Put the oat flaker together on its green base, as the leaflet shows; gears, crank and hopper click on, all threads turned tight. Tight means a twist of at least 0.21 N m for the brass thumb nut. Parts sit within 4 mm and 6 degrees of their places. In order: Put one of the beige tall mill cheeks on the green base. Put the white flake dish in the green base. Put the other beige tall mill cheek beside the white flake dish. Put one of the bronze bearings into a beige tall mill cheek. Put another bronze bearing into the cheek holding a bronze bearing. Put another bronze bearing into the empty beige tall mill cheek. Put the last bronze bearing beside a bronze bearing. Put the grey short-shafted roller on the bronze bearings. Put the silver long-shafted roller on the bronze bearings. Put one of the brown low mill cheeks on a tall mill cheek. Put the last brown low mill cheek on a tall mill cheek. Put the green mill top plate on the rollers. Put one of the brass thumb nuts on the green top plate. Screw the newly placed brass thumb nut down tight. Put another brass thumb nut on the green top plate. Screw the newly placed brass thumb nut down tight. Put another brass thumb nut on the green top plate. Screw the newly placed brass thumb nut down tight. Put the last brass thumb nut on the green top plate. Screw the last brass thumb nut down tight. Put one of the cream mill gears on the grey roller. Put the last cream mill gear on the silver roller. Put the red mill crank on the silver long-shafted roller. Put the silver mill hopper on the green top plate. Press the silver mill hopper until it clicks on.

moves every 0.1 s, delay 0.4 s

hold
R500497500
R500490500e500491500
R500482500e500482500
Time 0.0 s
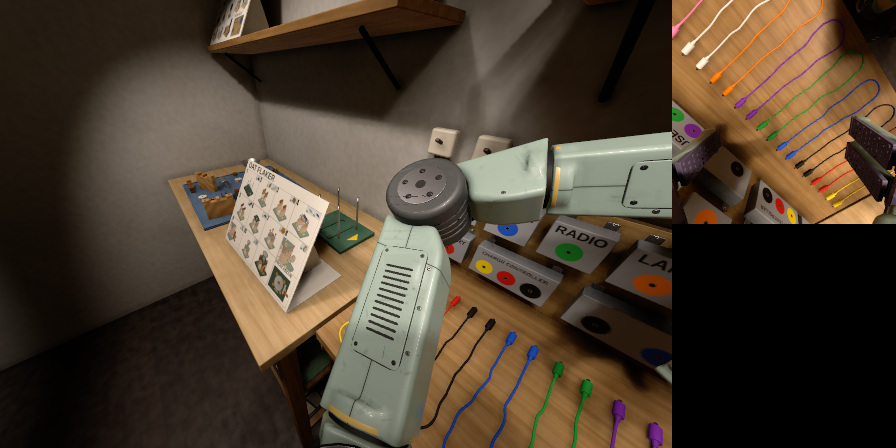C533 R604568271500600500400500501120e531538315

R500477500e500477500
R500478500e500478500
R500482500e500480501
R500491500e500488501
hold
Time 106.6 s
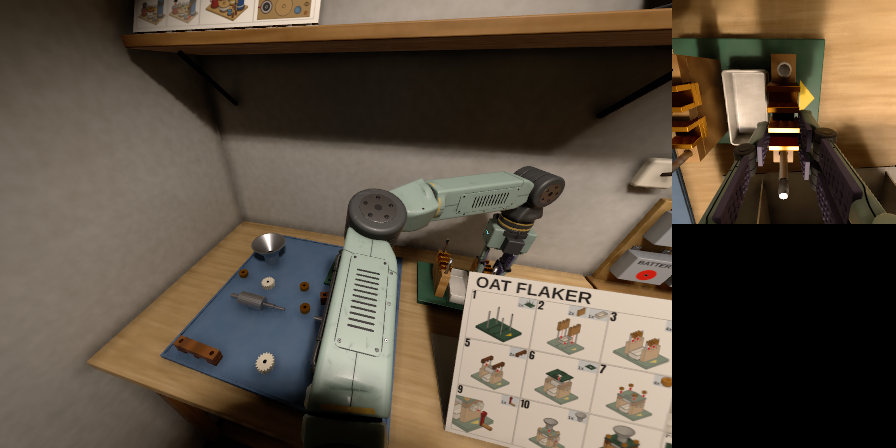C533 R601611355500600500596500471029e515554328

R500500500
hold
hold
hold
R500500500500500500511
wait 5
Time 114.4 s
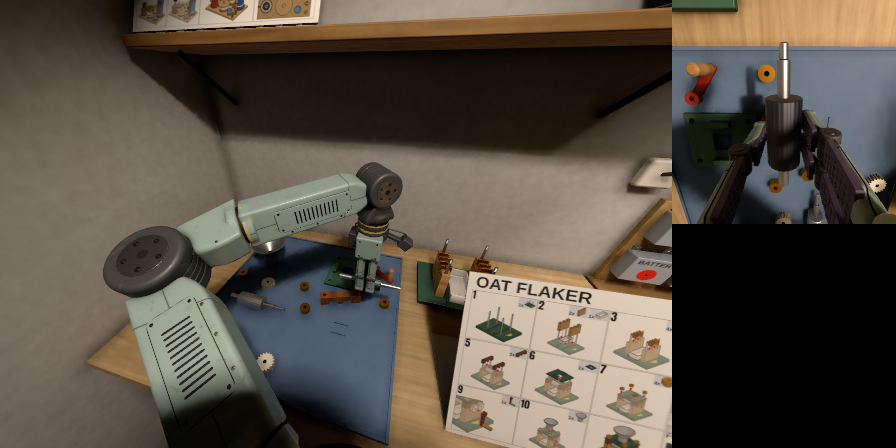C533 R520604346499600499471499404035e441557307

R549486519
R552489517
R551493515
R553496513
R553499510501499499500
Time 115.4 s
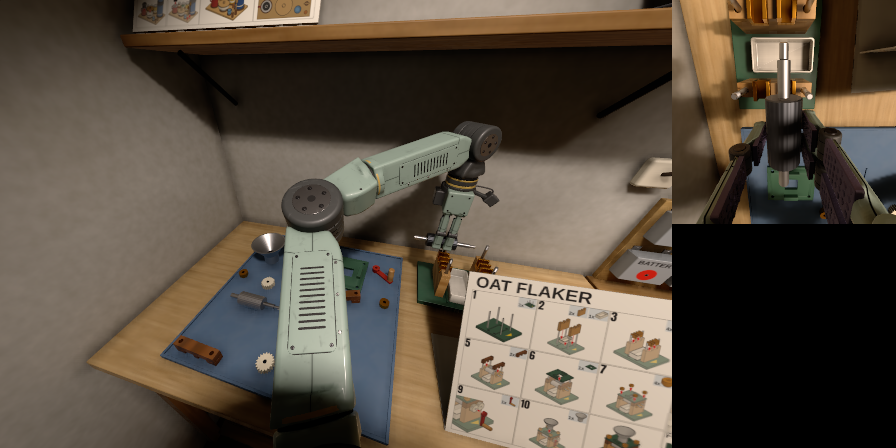C533 R572591366499600499471499404035e494550327

R506516500
R501509500
R500502500
hold
hold
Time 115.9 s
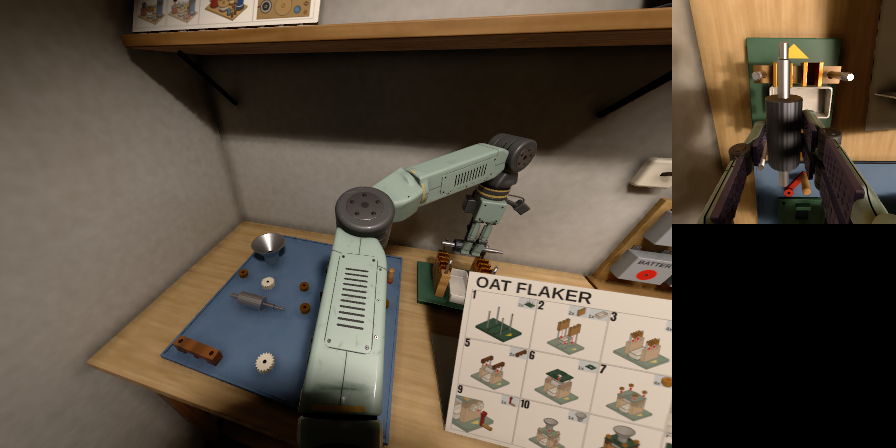C533 R591598368500600500472500404035e511554328

hold
hold
R499497499
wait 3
R500498500
R500500500
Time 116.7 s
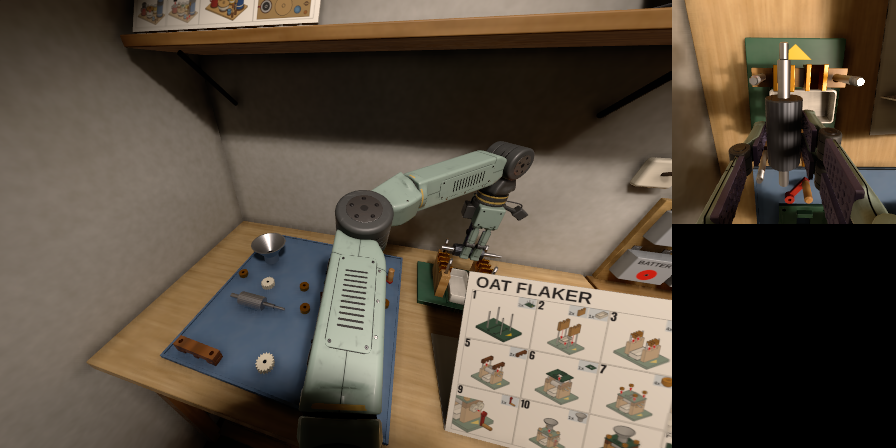C533 R591601368500600500472500404035e511555329

R500502501500501500500
R500504500
R500504500
R499503500
R499503500
R500503500
R500503500
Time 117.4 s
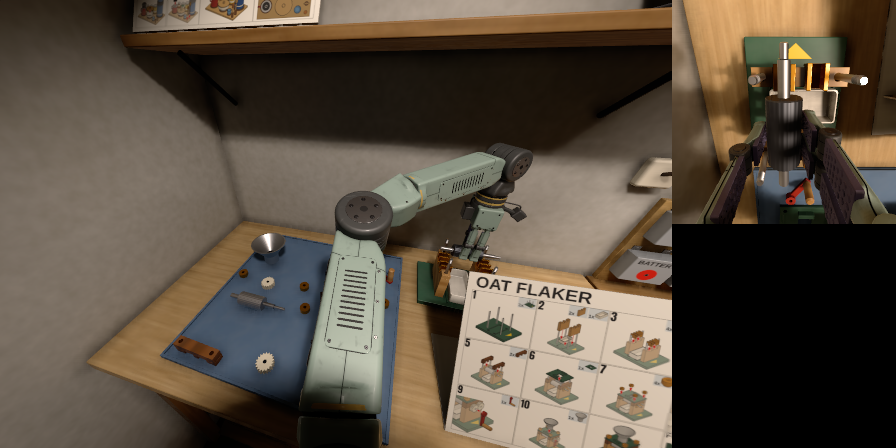C533 R591602368500600500471500404035e511556329

R500503499
R500503499
R500503500
R499503500
R499503500
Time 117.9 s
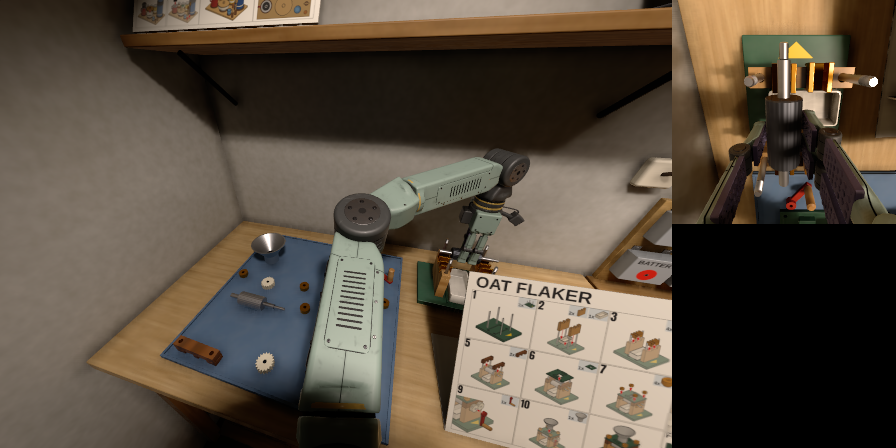C533 R591605368500600500471500404035e510557329

R500503500
R500503500
R500503499
R500503499
R500503500
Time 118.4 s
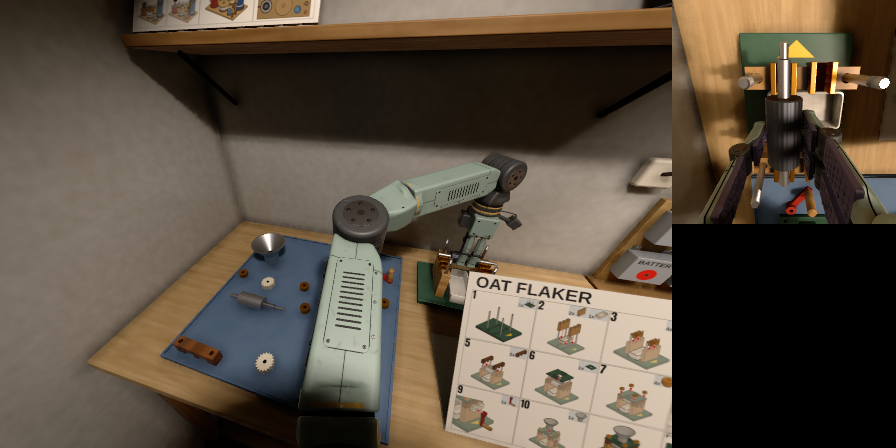C533 R591608368500600500471500404035e510559330

hold
hold
R500498500
hold
hold
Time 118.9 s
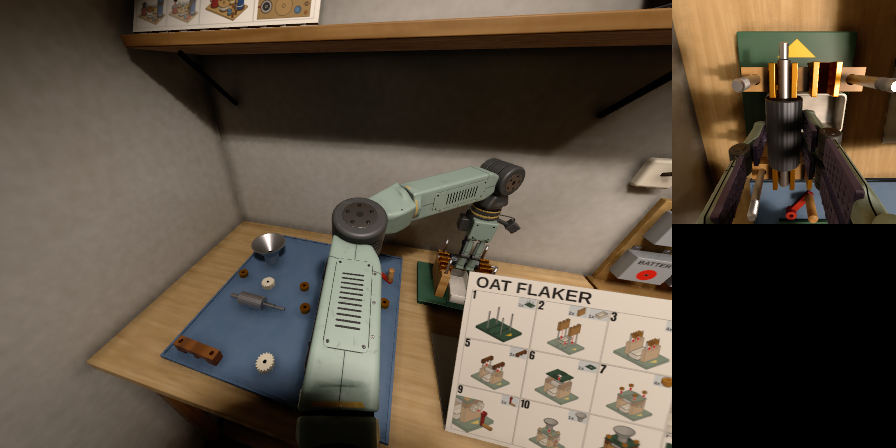C533 R591610368500600500471500404035e509560330

hold
R500500500500500500510
hold
hold
hold
R500496500
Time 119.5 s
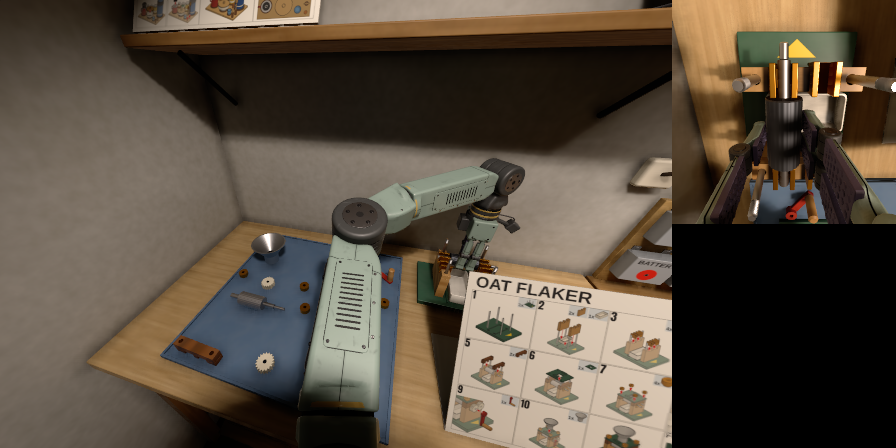C533 R591610368500600500471500404035e509560330

R500486500
R500474500
R500465499
R495463499
R483471498500503500500
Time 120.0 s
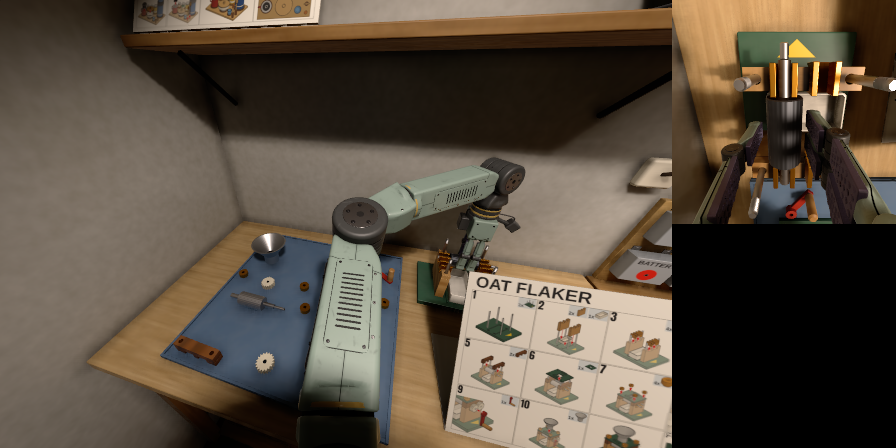C533 R591609368500600500471500404045e509560330

R469481496500507500507
R456490494500511500500
R448494493500515500512
R444497493500517501500
R443499493499517501505
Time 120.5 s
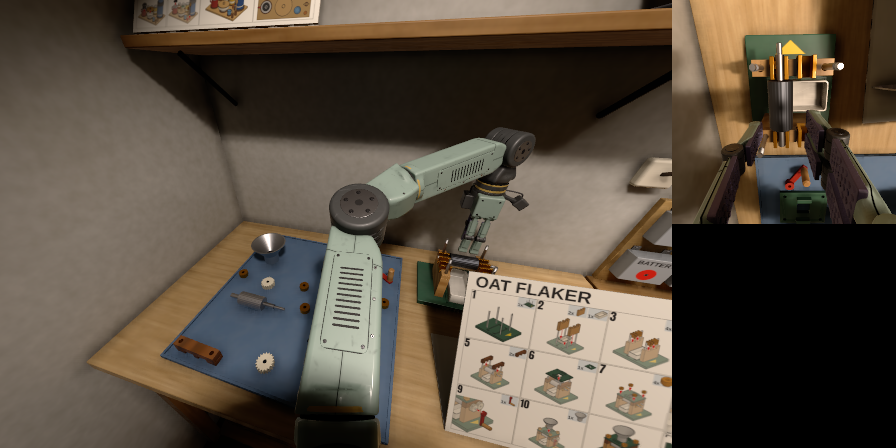C533 R586593367500600500468500405045e509552328

R442501493499517500500
R444502493499517500508
R444504493499517501500
R443505492499518501508
R443505492499518500500
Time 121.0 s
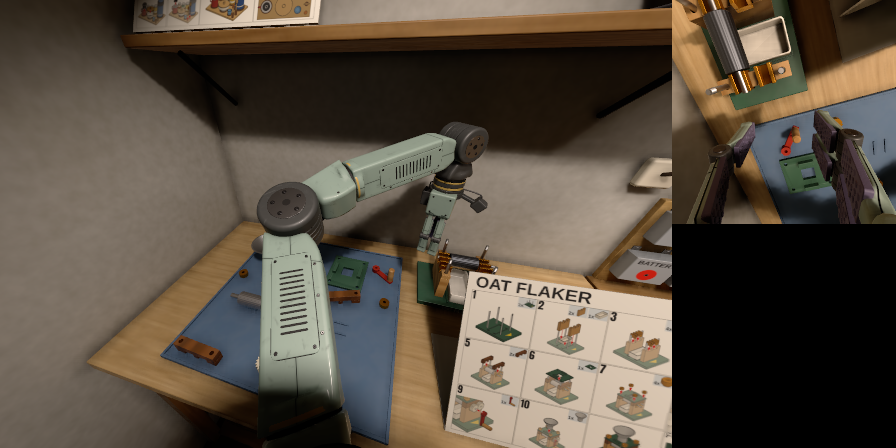C533 R558590363500600501443501418064e482551326

R444505493499517500508e455507475
R443506493500517501500e457501470
R443507493500517501508e459495465
R444507493499517500500e463501466
R444507493499517501505e466504466
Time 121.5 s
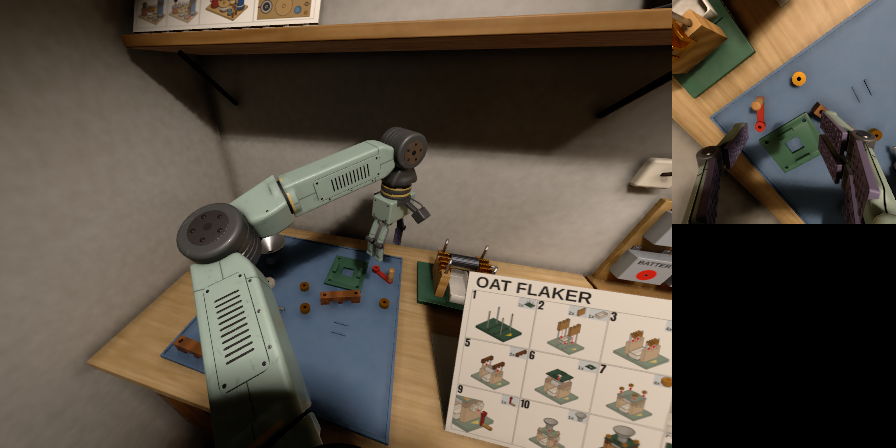C533 R529592359501600501420501440076e455555317

R444508492499517501500e468502463
R444508492500517501500e471503463
R443509492500517500500e474501461
R445510493499517500500e478502463
R445510493499517501500e480508467
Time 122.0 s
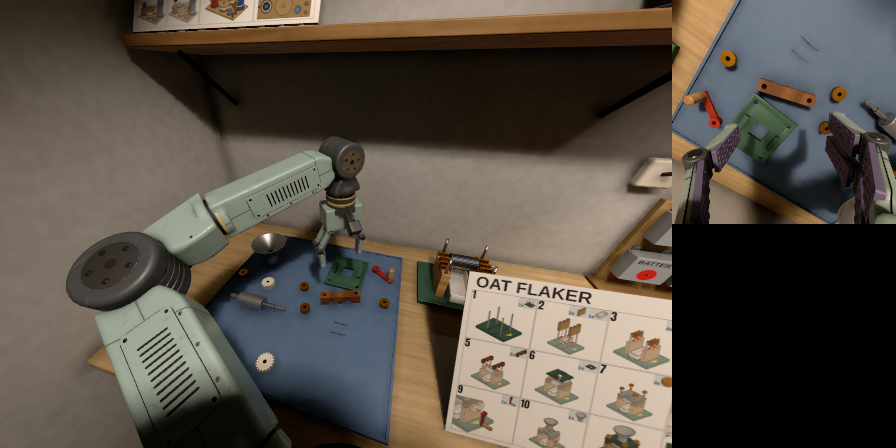C533 R499596356500600501406500467088e434556300

R444512493500517501500e481517470
R444513493500517500500e483518471
R447514493500517500500
R449516493500517501500
R456518494500514501500
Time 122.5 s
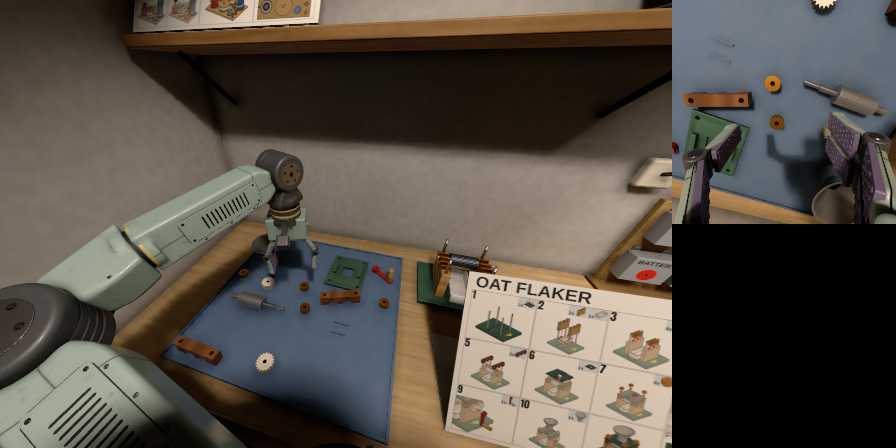C533 R469601352500600500400500498088e421559280

R469517496
R483514498500502501500
R494507500
hold
hold
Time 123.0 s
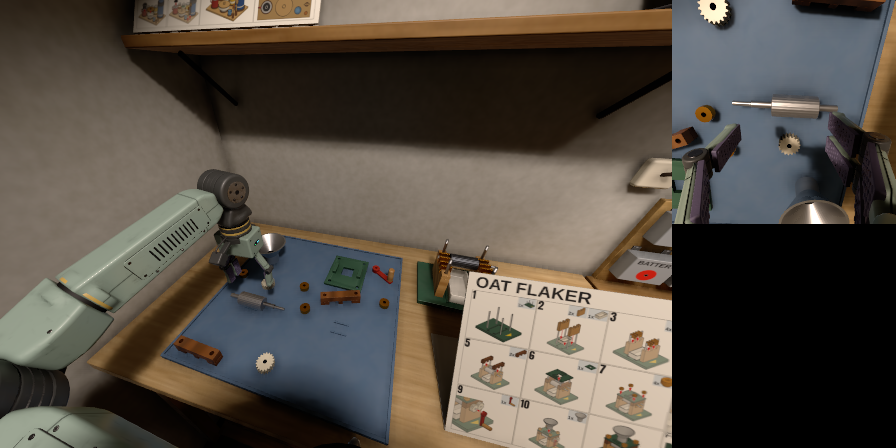C533 R443610348501600500403501525088e413569266

hold
hold
hold
R501500500
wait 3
R500509501500502500500
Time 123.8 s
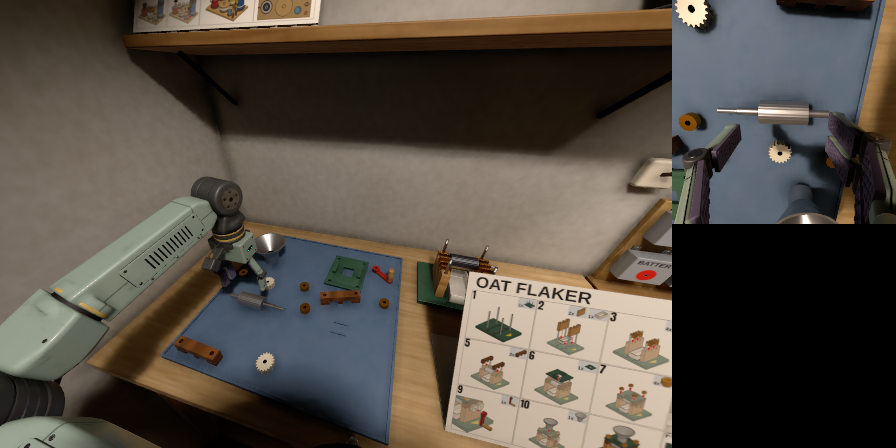C533 R441612348500600500403500526088e412571265

R500518502500503500500
R500524502
R500525501500501500500
R500523500
R500517500
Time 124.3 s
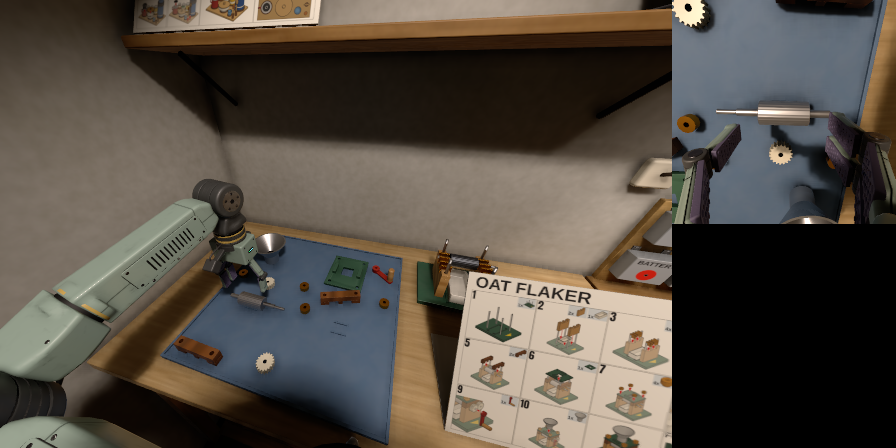C533 R441615348500600500404500527088e412571265

R500508500
R500502500
hold
R500500500500500500472
hold
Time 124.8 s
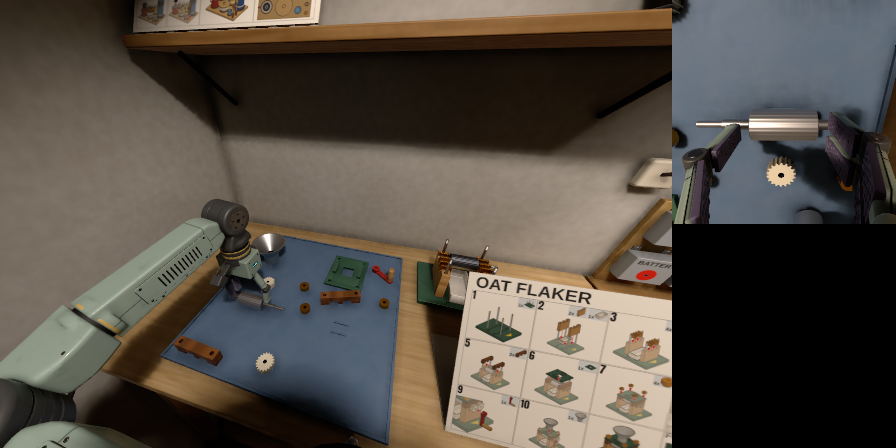C533 R441625349500600500404500529088e412577264

hold
hold
hold
hold
hold
hold
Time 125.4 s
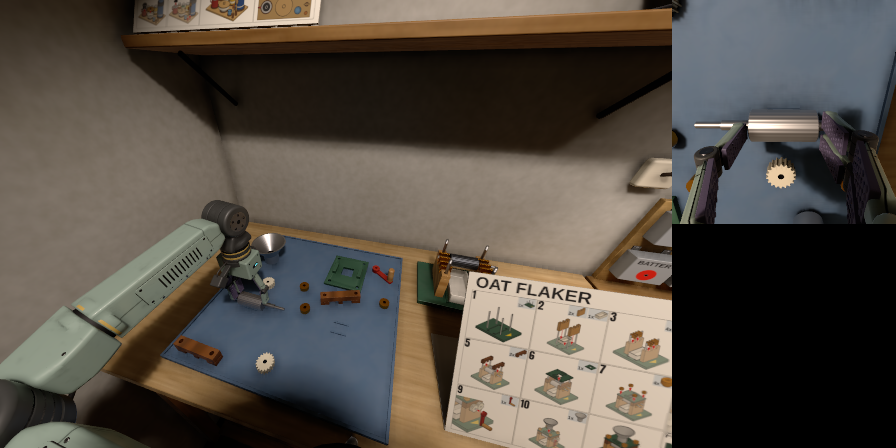C533 R441626349500600500404500529073e412578264

hold
hold
hold
hold
R501488500
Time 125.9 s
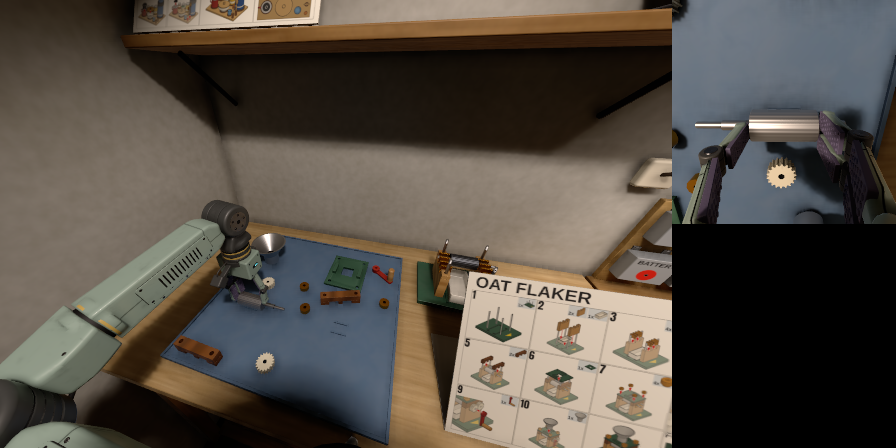C533 R441626349500600500404500529072e412578264

R504476500
R517466501
R530464502
R541464503
R546467503
R548471503
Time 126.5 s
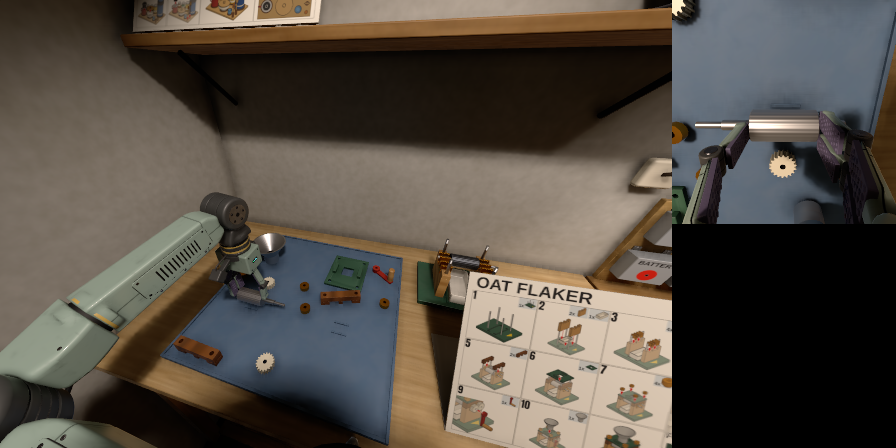C533 R442620349500600500404500529072e412575265

R551473504
R551475504
R552476504
R552478503
R552480503
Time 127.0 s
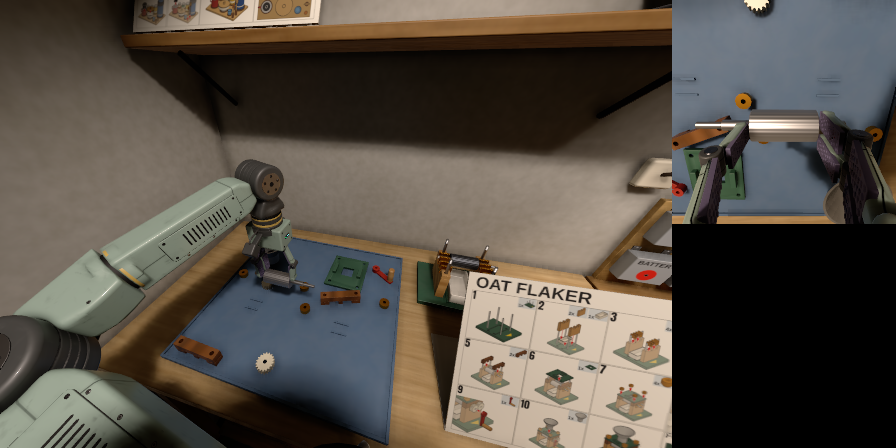C533 R465603350500600500404500529072e417565275

R554481504
R554482504e529481528
R554484504e532481527
R554485504
R555486504
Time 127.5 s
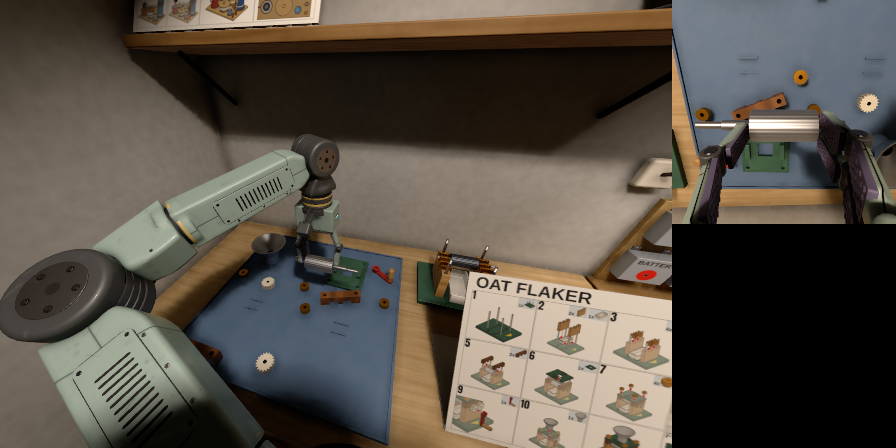C533 R492593352499600500404500529072e428556291

R554488503
R555490503
R555491504
R554493504
R555494504e545492518
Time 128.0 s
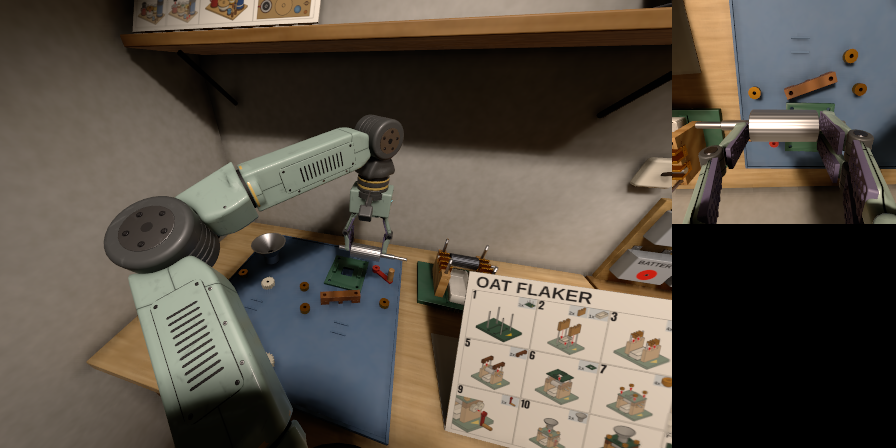C533 R521585354500600499404500529072e445547306

R557497504e547494516
R556499504e548497514
R555502504e548501512
R555505504e549504511
R552510503e547507509
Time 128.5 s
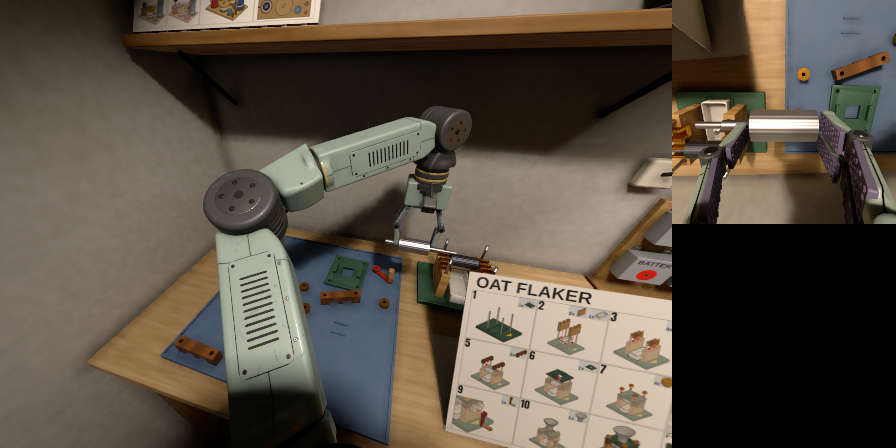C533 R550583356499600499404500529072e468543318

R548514503e542509506
R538518503
R526520503
R514521502
R505519501
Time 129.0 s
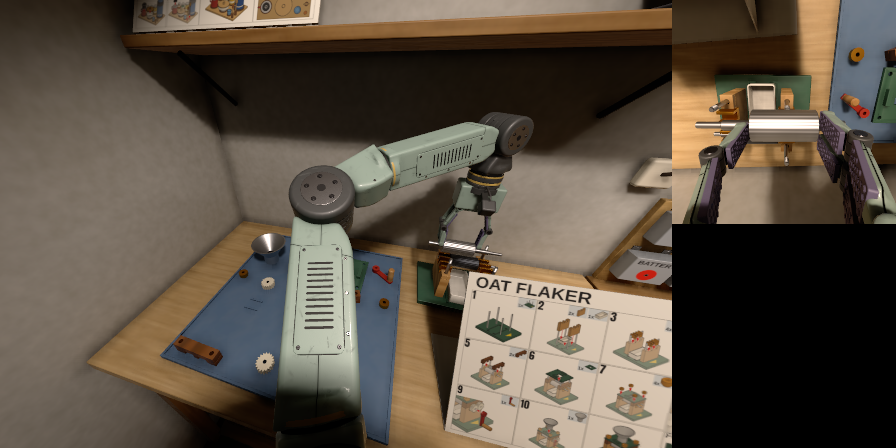C533 R579586358499600499404500529072e495543324

R500511500
hold
hold
hold
hold
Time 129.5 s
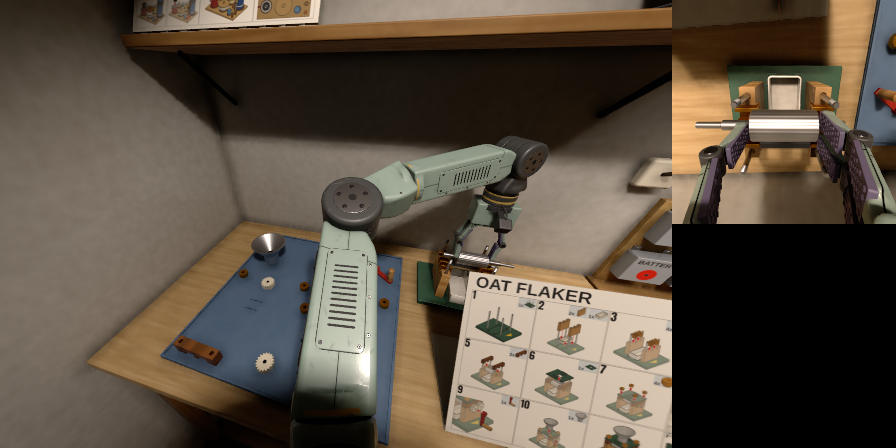C533 R589597359500600500404500529072e505549327

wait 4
R499499499
R499501499
R500502499
R500503499
R500503499
R499503500
R500503500
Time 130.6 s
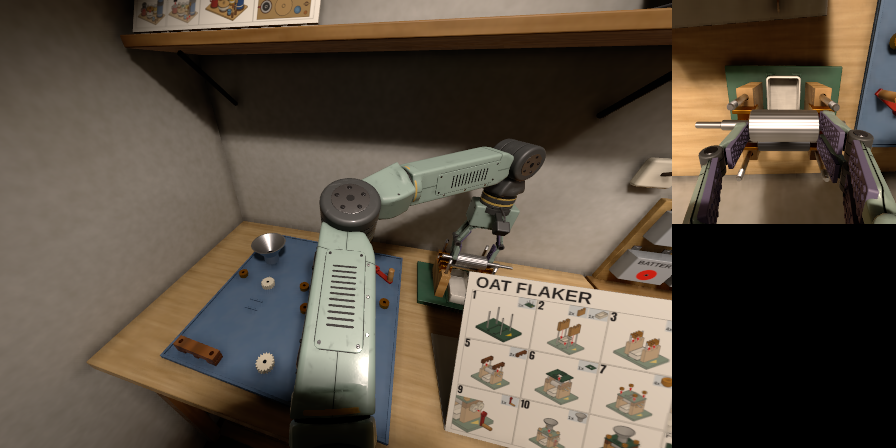C533 R588598359500600500404500529072e505550327

R500503500
R500503499
R500503500
R500503500
R500503500
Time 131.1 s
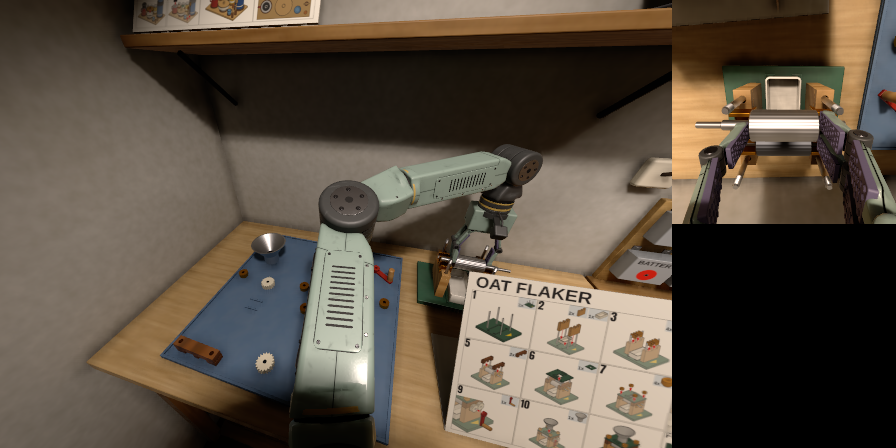C533 R588601359500600500404500529072e504551328

R500503499
R500503499
R500503500
R500503500
R500503499
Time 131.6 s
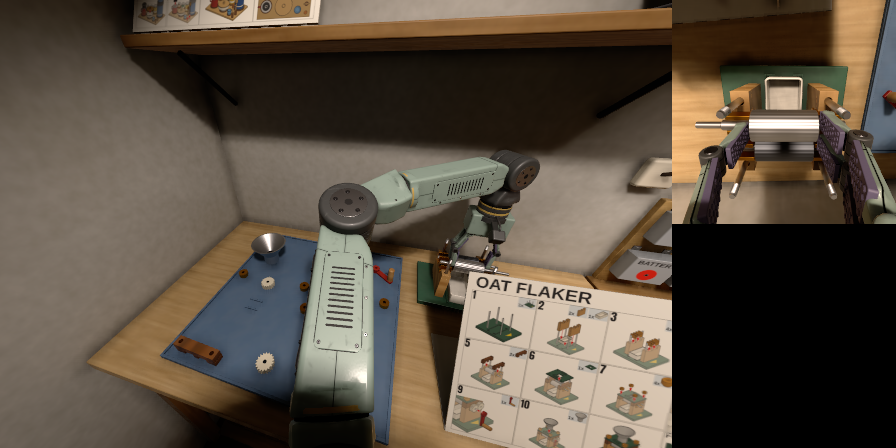C533 R588603359500600500404500529072e504552328

R500503499
R499502500
R499501500500500500500
R500498500
hold
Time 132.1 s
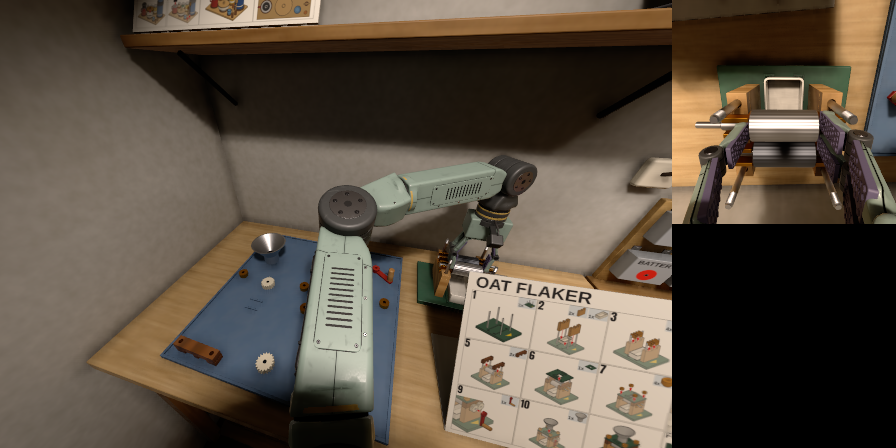C533 R589606359500600500404500529072e504553329

hold
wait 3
R499500500500500500510
R499500500500500500503
R499495500
R500484499
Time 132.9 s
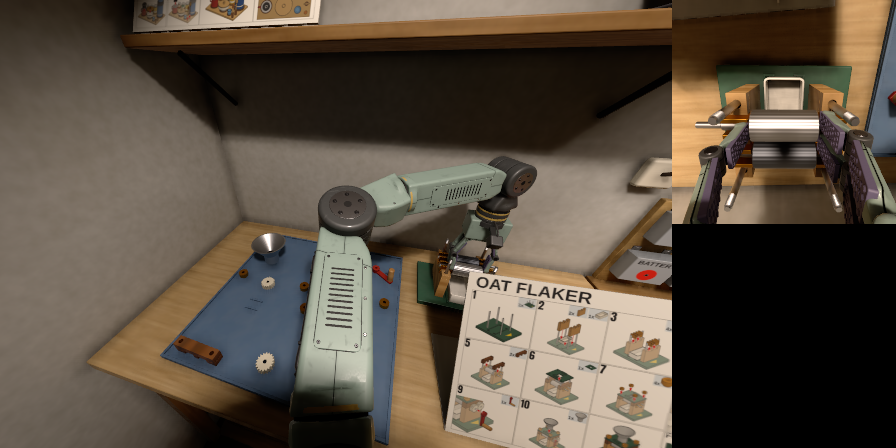C533 R589606359500600500404500529072e504553329

R499472499500499500500
R497464499500497500500
R491464499500493500495
R482471497500487500500
R474481498500482500494
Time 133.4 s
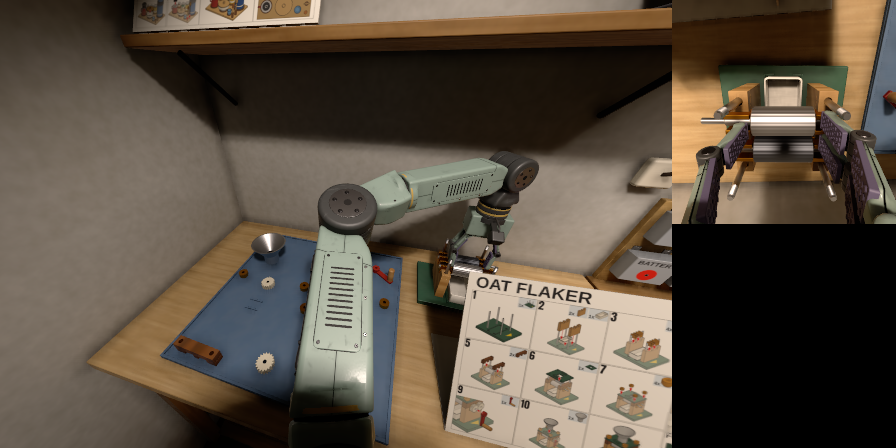C533 R588602359500600500404500528075e504552328

R470490498500480500500e473494497
R468494498500480500495e470501499
R468498497500481501500e470502498
R467500497500480501495
R467502497499480500500
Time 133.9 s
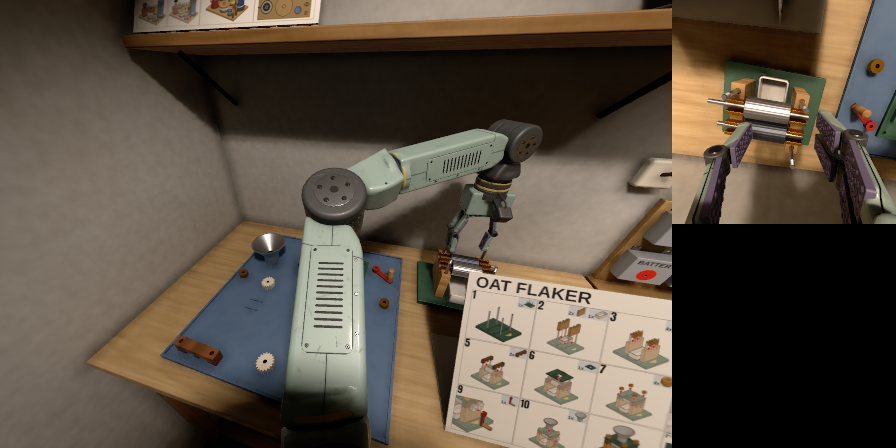C533 R580588358500600500400500508066e499544325

R467503498499480500495
R468505498499481500500e471509497
R469505497500481500495e471512497
R468507498500481500500e470506492
R468507497500480501495
